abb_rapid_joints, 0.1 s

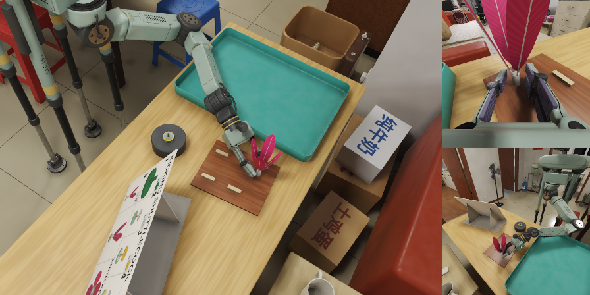R joints -69 67 95 113 152 32 -37, 871 -20 37, 86 -37 -35, -42 -91 -7, 36. Torso joints 616. Base. Camera 1041 -661 1115, -23 50 -84, 84 53 8
MoveAbsJ [-69.1,67.3,95.3,112.6,151.7,31.7,-37.4], vmax, fine, tool0;
g_MoveTo 35.5;
Set_torso [615.7];
Set_base [0.0,0.0,0.0];

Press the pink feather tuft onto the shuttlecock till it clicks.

MoveAbsJ [-69.0,67.3,95.2,112.6,151.7,31.8,-37.5], vmax, fine, tool0;
